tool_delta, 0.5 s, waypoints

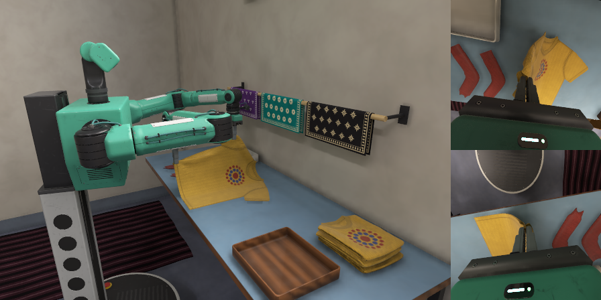R -247 481 1324, 0 100 0, -45 0 89, 4. L 31 414 1476, 0 100 -1, 46 0 -89, 3. Base. Camera 637, -1 31 95, 100 3 0

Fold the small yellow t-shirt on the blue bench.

R506533437500500500497 L495483418500500500497 B500500500
